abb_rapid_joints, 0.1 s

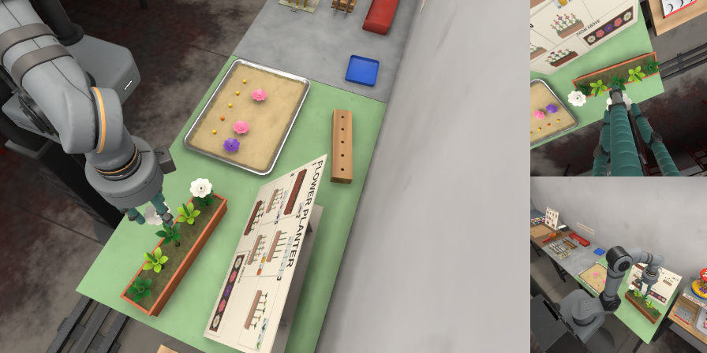R joints 37 -14 3 117 -19 70 -59, 436 -195 256, 0 1 -100, 29 -96 -1, 49. Torso joints 778. Base. Camera 715 -353 871, -15 45 -88, 93 37 3
MoveAbsJ [36.5,-13.9,3.5,117.2,-18.6,69.9,-59.4], vmax, fine, tool0;
g_MoveTo 49.2;
Set_torso [778.4];
Set_base [0.0,0.0,0.0];

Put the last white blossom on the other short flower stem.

MoveAbsJ [40.9,-11.9,9.6,110.3,-19.5,70.6,-65.1], vmax, fine, tool0;
g_MoveTo 41.7;
Set_base [0.0,-0.2,0.0];
